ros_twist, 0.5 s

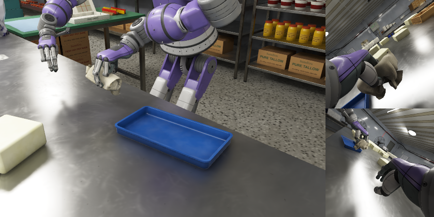R 486 -147 79, 17 39 -91, 49 76 42, 24, tips 15 27 124, 24 66 125, 7 66 125, -10 40 66. L 469 159 102, 38 3 -93, -93 -3 -38, 9, tips 15 -31 123, 24 -55 125, 7 -55 125, -10 -43 55. Base. Camera 944 931 466, -62 -64 -46, -72 69 0

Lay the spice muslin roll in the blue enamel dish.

right_twist: {linear: {x: 0.000, y: 0.000, z: 0.000}, angular: {x: 0.00, y: 0.00, z: 0.00}}
right_gripper: {position: 0.024}
right_thumb: {thumb_x: 0.000, thumb_y: 0.000, thumb_z: 0.000}
right_index: {index_x: 0.000, index_y: 0.000, index_z: 0.000}
right_middle: {middle_x: 0.000, middle_y: 0.000, middle_z: 0.000}
right_ring: {ring_x: 0.000, ring_y: 0.000, ring_z: 0.000}
left_twist: {linear: {x: 0.002, y: 0.230, z: -0.004}, angular: {x: 0.03, y: -0.37, z: 0.15}}
left_gripper: {position: 0.000}
left_thumb: {thumb_x: 0.000, thumb_y: 0.000, thumb_z: 0.000}
left_index: {index_x: 0.000, index_y: 0.000, index_z: 0.000}
left_middle: {middle_x: 0.000, middle_y: 0.000, middle_z: 0.000}
left_ring: {ring_x: 0.000, ring_y: 0.000, ring_z: 0.000}
cmd_vel: {linear: {x: 0.000, y: 0.000}, angular: {z: 0.000}}
